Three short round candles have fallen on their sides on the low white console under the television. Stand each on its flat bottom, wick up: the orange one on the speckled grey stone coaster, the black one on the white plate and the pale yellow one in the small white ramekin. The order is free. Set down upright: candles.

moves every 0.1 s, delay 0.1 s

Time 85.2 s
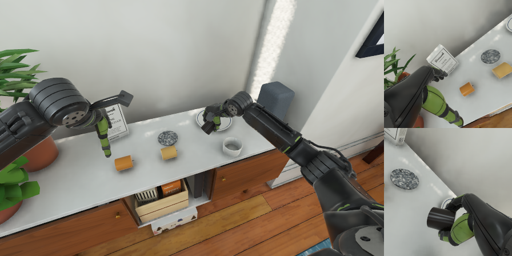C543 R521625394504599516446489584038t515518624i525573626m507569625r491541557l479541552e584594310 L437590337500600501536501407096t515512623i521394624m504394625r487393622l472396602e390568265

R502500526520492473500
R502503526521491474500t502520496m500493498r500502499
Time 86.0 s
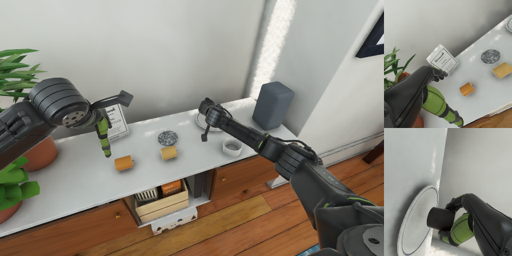C543 R526629422554551567423498563038t516518624i524573626m506569625r490543556l478542551e568595316 L437590337500600501536501407096t515512623i521394624m504394625r487393622l472396602e391568265

R501512501
R500505498500500500500
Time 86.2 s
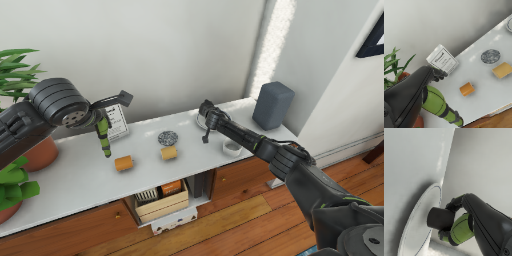C543 R526632425554548569422499562038t516518624i524573626m506569625r490543556l478542551e565596316 L437590337500600501536501407096t515512623i521394624m504394625r487393622l472396602e391568265

R501500498
hold
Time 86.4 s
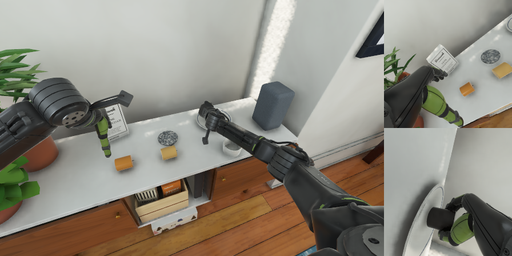C543 R526634425554548569422499562038t516518624i524573626m506569625r490543556l478542551e565596316 L437590337500600501536501407096t515512623i521394624m504394625r487393622l472396602e391568265

R501500498500500501500
R502501497498500503500
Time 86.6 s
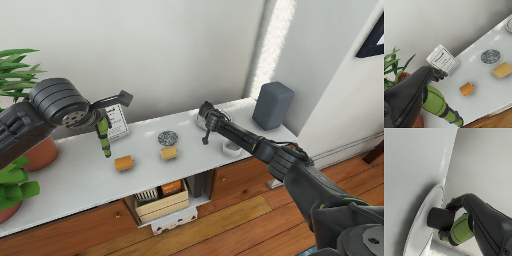C543 R526634425554548569422499562038t516518624i524573626m506569625r490543556l478542551e565596316 L437590337500600501536501407096t515512623i521394624m504394625r487393622l472396602e391568265

R503501495496500506500
R503501494495500507500
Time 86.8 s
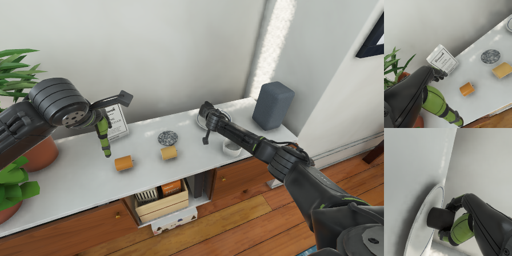C543 R527634424553550568422498562038t516518624i524573626m506569625r490543556l478542551e566596316 L437590337500600501536501407096t515512623i521394624m504394625r487393622l472396602e391568265

R502502494495500507500
R502503496
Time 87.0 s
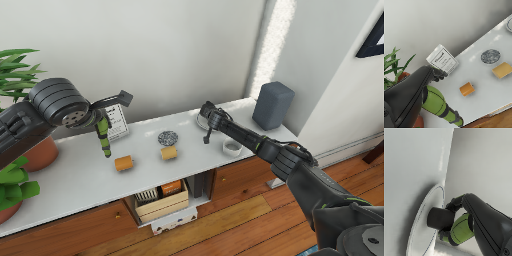C543 R527634423550555566422496562038t516518624i524573626m506569625r490543556l478542551e568596316 L437590337500600501536501407096t515512623i521394624m504394625r487393622l472396602e391568265

R501503498
R500504498
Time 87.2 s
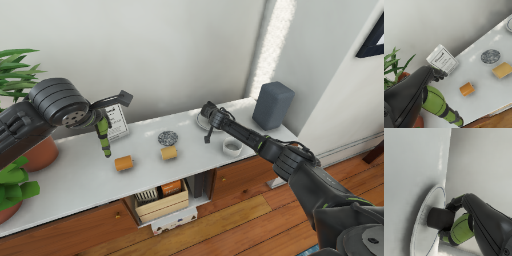C543 R527635423549559565422495562038t516518624i524573626m506569625r490543556l478542551e569595315 L437590337500600501536501407096t515512623i521394624m504394625r487393622l472396602e391568265

R499504498
R500505498e492498504
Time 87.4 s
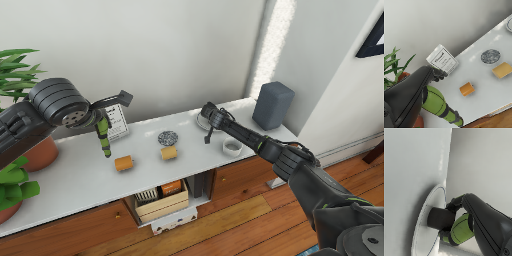C543 R527636423548559565422495562038t515518624i524573626m506569625r490543556l478542551e568596315 L437590337500600501536501407096t515512623i521394624m504394625r487393622l472396602e391568265

R500499498e493499503
Rt504519496e492500502
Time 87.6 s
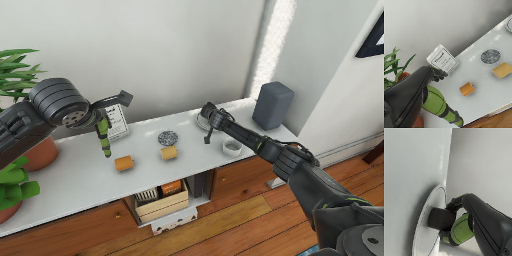C543 R527636423548558565422495562038t514518624i524573625m506569625r490543556l478542551e568595316 L437590337500600501536501407096t515512623i521394624m504394625r487393622l472396602e391568265

hold
hold
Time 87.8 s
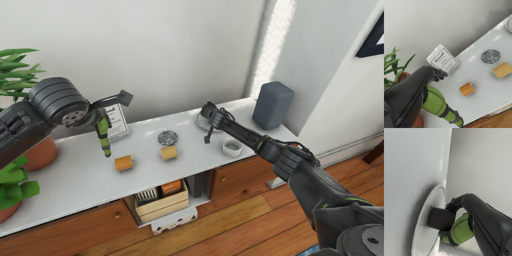C543 R527636423548559565422495563038t515518624i524573625m506569625r490543556l478542551e568596316 L437590337500600501536501407096t515512623i521394624m504394625r487393622l472396602e391568265

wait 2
Rt502511499i499493499m500497499
R500499498t500501500i500499500m500499500
Rt500498500i500502500m500502500
R500498498t500497500i500504500m500504500
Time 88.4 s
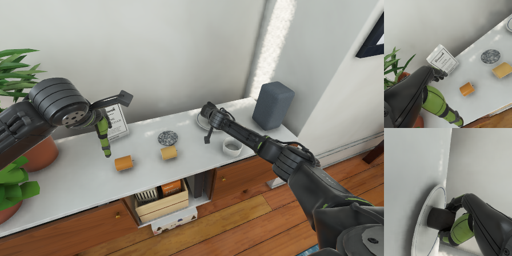C543 R527636423548559565422495562040t515516624i524573626m506569626r490543556l478542551e568596315 L437590337500600501536501407096t515512623i521394624m504394625r487393622l472396602e391568265

R500493497t500492500i500509500m500513500r500499502l500499501
R498485495499500501500t500483500i500518500m500522500r500498504
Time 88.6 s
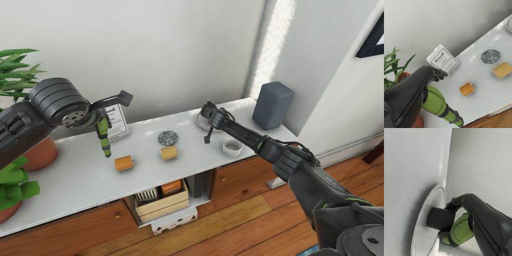C543 R527635423549559565422495562045t515514624i524576626m506572626r490543556l478542551e568596315 L437590337500600501536501407096t515512623i521394624m504394625r487393622l472396602e391568265

R493475489496501506500t500488500i499514500m500518500r500497505l501498505
R488468483492503512500m500509499r500499506l501499504
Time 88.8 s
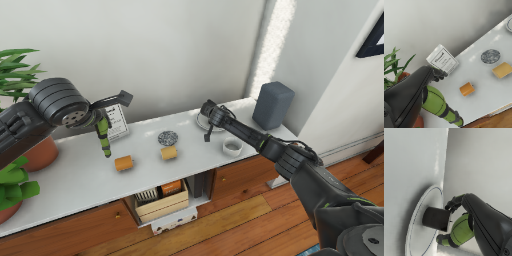C543 R526631422548560564422495563069t515504625i524588626m506587626r490541559l478541552e570595316 L437590337500600501536501407096t515512623i521394624m504394625r487393622l472396602e391568265

R483471476486505518500t500500499
R479479471482506522500t500501500r500500504l500500502
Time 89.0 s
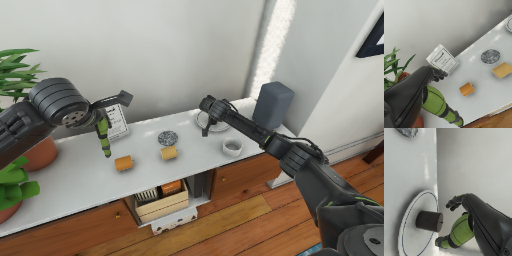C543 R523624417542569558425491565076t515501624i524591626m506592625r490540562l479540556e572593316 L437590337500600501536501407096t515512623i521394624m504394625r487393622l472396602e391568265

R479486470481506525500r500500502
R480491471481507526500r500500502l500500502
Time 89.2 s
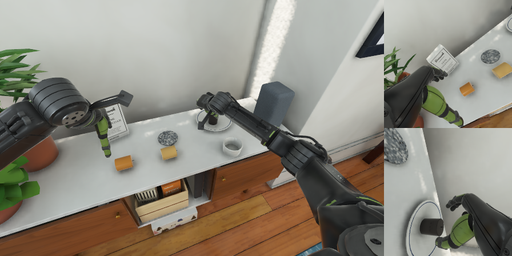C543 R518621411531583546429488570075t515502624i523592626m506592625r490540565l479539557e573591317 L437590337500600501536501407096t515512623i521394624m504394625r487393622l472396602e391568265

R482495473480507525500l500500502
R482498474480506525500
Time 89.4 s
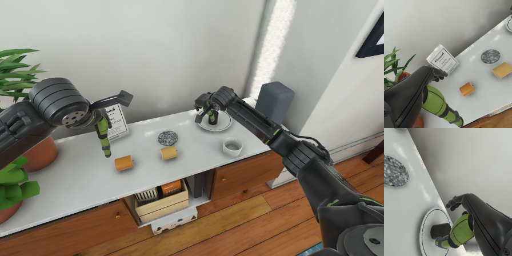C543 R513620404516593532436485575075t515502624i523592626m506592625r490541565l478539558e574591316 L437590337500600501536501407096t515512623i521394624m504394625r487393622l472396602e391568265

R483500475480506526500
R483501475481506526500e498507497
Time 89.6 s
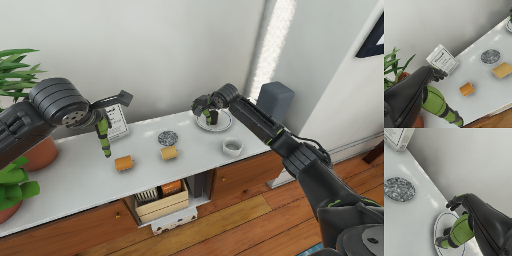C543 R509619398499598518442485580075t515502624i523592626m506592625r490541566l478539559e574593315 L437590337500600501536501407096t515512623i521394624m504394625r487393622l472396602e391568265

R482502475481507525500
R483504474481507525500
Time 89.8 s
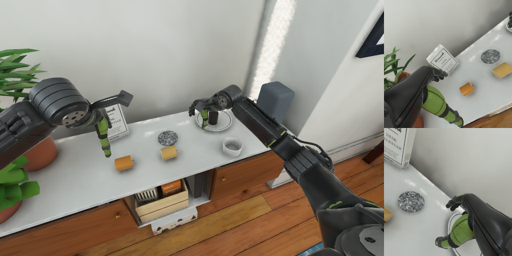C543 R505620393480598504449486585075t515502624i523592626m506592625r490541566l478539559e575595314 L437590337500600501536501407096t515512623i521394624m504394625r487393622l472396602e391568265

R481508472481506525500
R479510470481506525500
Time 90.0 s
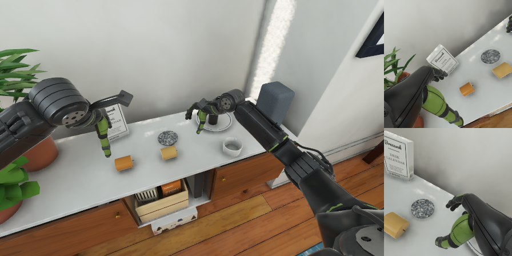C543 R500620387462592492456490589075t515502624i523592626m506592625r490541566l478539559e576598311 L437590337500600501536501407096t515512623i521394624m504394625r487393622l472396602e391568265

R478513470483505522500
R479515472486505518500
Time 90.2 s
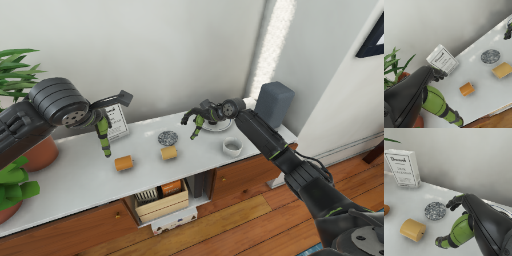C543 R495622380446582482461495592075t515502624i523592626m506592625r490541566l478539559e576603308 L437590337500600501536501407096t515512623i521394624m504394625r487393622l472396602e391568265

R483514479491503512500
R490512488496501505500
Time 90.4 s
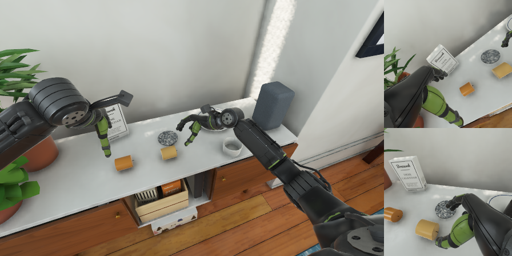C543 R490625374436573476464499593075t515502624i523592626m506592625r490541566l478539559e576608303 L437590337500600501536501407096t515512623i521394624m504394625r487393622l472396602e391568265

R495508494
R498503497500500500500
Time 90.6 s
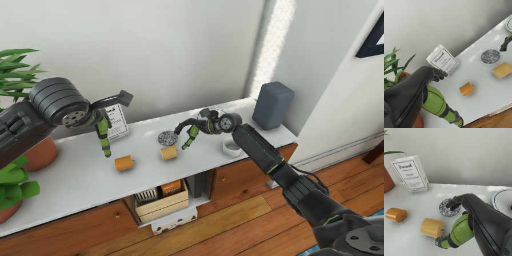C543 R488627372434571475465500594075t515502624i523592626m506592625r490541566l478539559e575610301 L437590337500600501536501407096t515512623i521394624m504394625r487393622l472396602e391568265

hold
hold
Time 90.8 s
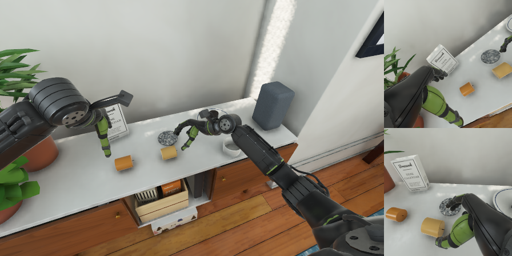C543 R488628372434571475465500594075t515502624i523592626m506592625r490541566l478539559e575610301 L437590337500600501536501407096t515512623i521394624m504394625r487393622l472396602e391568265

R499504498
R496508497
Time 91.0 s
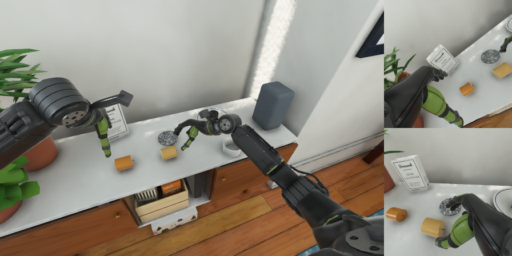C543 R487628372434571475465500594075t515502624i523592626m506592625r490541566l478539559e575610301 L437590337500600501536501407096t515512623i521394624m504394625r487393622l472396602e391568265

R492515495
R489520494
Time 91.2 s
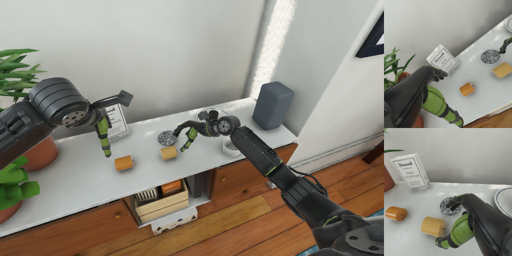C543 R486630372434571475464500593075t515502624i523592626m506592625r490541566l478539559e574611301 L437590337500600501536501407096t515512623i521394624m504394625r487393622l472396602e391568265

R488523494
R489523494501500500500
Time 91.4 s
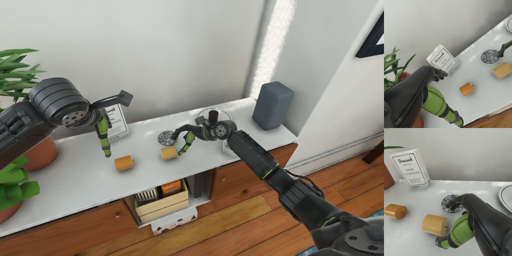C543 R484635370434571475464500593075t515502624i523592626m506592625r490541566l478539559e572613300 L437590337500600501536501407096t515512623i521394624m504394625r487393622l472396602e391568265

R492518495
R496512497
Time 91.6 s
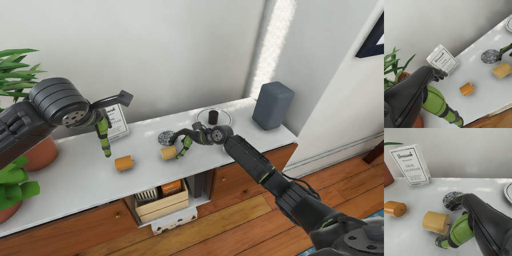C543 R482640369434571475464500593075t515502624i523592626m506592625r490541566l478539559e570614298 L437590337500600501536501407096t515512623i521394624m504394625r487393622l472396602e391568265

hold
R500502499
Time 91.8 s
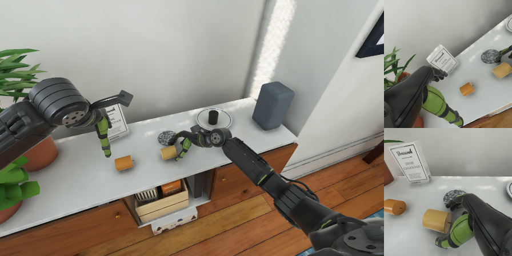C543 R481642369434571475464500593075t515502624i523592626m506592625r490541566l478539559e569615298 L437590337500600501536501407096t515512623i521394624m504394625r487393622l472396602e391568265

hold
R500500499
Rt500506500i500496500m500494500
Rt500512500i500490500m500488500
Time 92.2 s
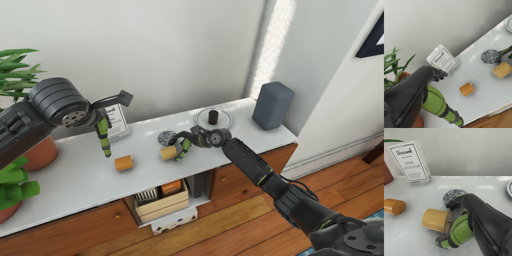C543 R481642369434571475464500593075t515502624i523592626m506592625r490541566l478539559e569615298 L437590337500600501536501407096t515512623i521394624m504394625r487393622l472396602e391568265

Rt500511500i500490500m500488500
Rt500510500i500490500m500488500
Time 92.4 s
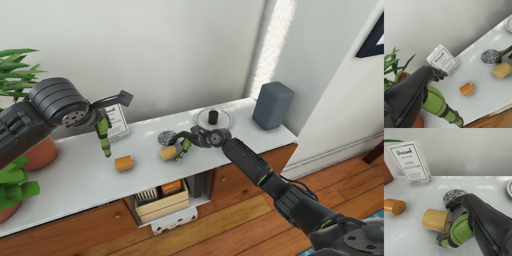C543 R481642369434571475464500593064t515508625i523587626m506586625r490541566l478539559e569615298 L437590337500600501536501407096t515512623i521394624m504394625r487393622l472396602e391568265

Rt500510500i500489500m500489500
Rt500509500i500490500m500495500
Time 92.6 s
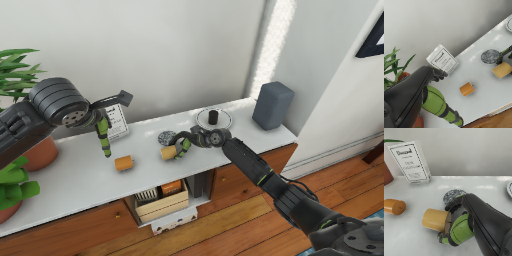C543 R481642369434571475464500593050t515514625i523580626m506578625r490541566l478539559e569615298 L437590337500600501536501407096t515512623i521394624m504394625r487393622l472396602e391568265

Rt500499500i500499500m500499500
Rt501508499i500497499m500497499r500500499
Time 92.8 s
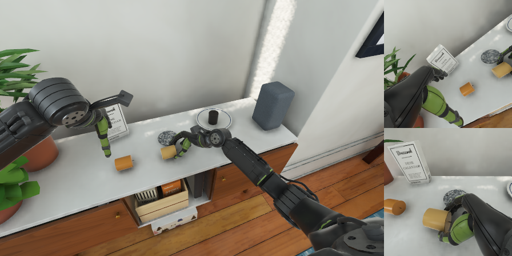C543 R481642369434571475464500593045t515515625i524576626m506575626r490541566l478539559e569615298 L437590337500600501536501407096t515512623i521394624m504394625r487393622l472396602e391568265

Rt501517497i499493498m500493498r500500497l501500497
Rt502522495i499490498m500490497
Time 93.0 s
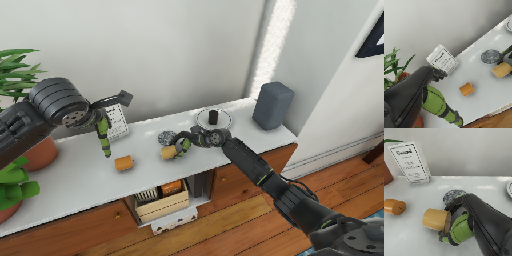C543 R481642369434571475464500593045t515515625i524576626m506575625r490541565l478539559e569615298 L437590337500600501536501407096t515512623i521394624m504394625r487393622l472396602e391568265

R501499499r500500497
R501492499t502522495i499487498m499487497r500500497l501500498
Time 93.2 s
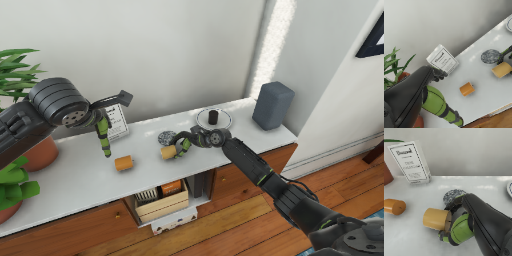C543 R481642369434571475464500593043t515517624i524576625m507575625r490540563l479539556e569615298 L437590337500600501536501407096t515512623i521394624m504394625r487393622l472396602e391568265

R504483499501500499500l500501498
R512471500505498493500r500500497l500500498
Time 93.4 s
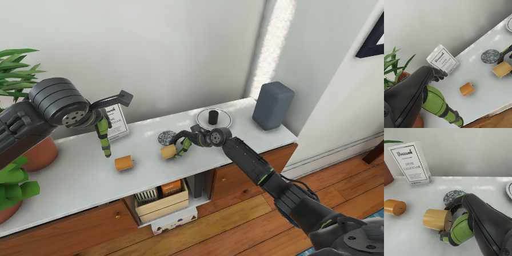C543 R481640369434571475464500593043t515517624i524576625m506574625r490540561l479540555e570615298 L437590337500600501536501407096t515512623i521394624m504394625r487393622l472396602e391568265

R521463501510495486500m500489497l500500498
R528463501515493479500r500501497l500501498
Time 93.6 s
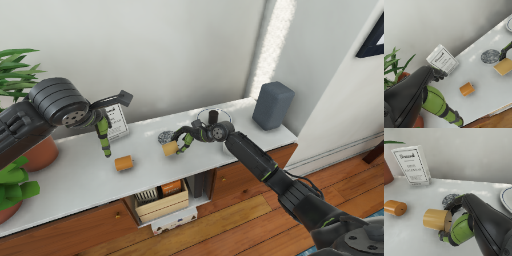C543 R485633369440577478462497593043t515517624i524576626m506573625r490540560l479540554e572613299 L437590337500600501536501407096t515512623i521394624m504394625r487393622l472396602e391568265

R532468501519491474500
R534475501520491472500
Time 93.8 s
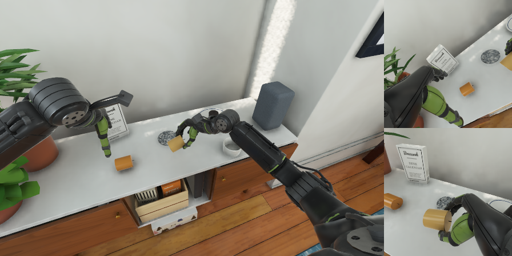C543 R492625370455588485457493590043t515517624i524576626m506573625r490541558l479541553e577608303 L437590337500600501536501407096t515512623i521394624m504394625r487393622l472396602e391568265

R533481501520491472500r499501498l500501498
R532486500520491472500
